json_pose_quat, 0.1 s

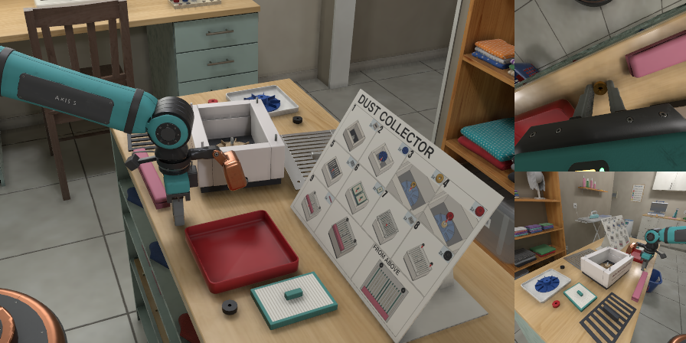R 464 -404 13, 0 0 -100, 54 84 0, 25. Camera -144 -1240 775, 60 59 -54, 70 -71 1
{"arm": {"position": [0.464, -0.404, 0.013], "rotation": [0.000, -0.281, -0.960, -0.001], "gripper": 0.025}}

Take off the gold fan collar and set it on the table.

{"arm": {"position": [0.465, -0.404, 0.013], "rotation": [0.001, -0.281, -0.960, -0.002], "gripper": 0.040}}
